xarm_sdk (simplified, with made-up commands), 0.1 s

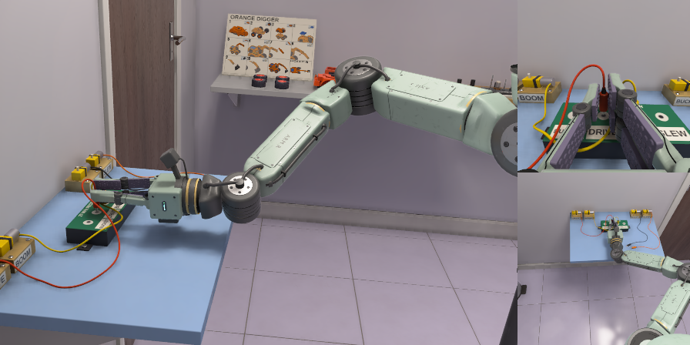R 938 -5 69, 100 1 -6, 1 -100 2, 10. Camera 620 812 459, 5 -93 -37, -100 -8 6
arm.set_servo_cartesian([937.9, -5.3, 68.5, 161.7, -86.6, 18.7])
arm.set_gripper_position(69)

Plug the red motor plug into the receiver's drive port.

arm.set_servo_cartesian([937.6, -5.7, 62.7, 162.7, -86.3, 17.6])
arm.set_gripper_position(0)
